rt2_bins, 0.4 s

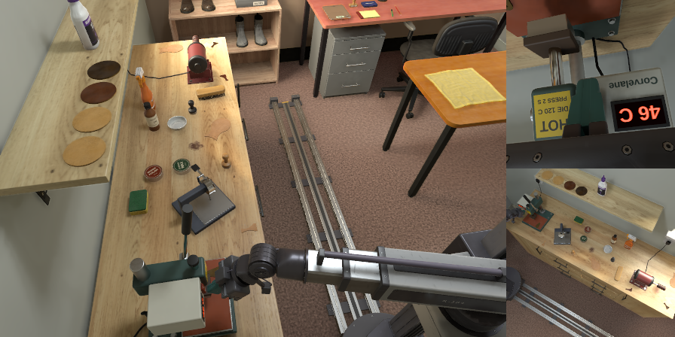R 680 -143 191, 70 0 -71, 0 100 0, 0. Base. Camera 615 199 1077, -8 -64 -76, -99 15 -2

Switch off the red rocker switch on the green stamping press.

0 136 128 128 128 128 128 255 128 128 128
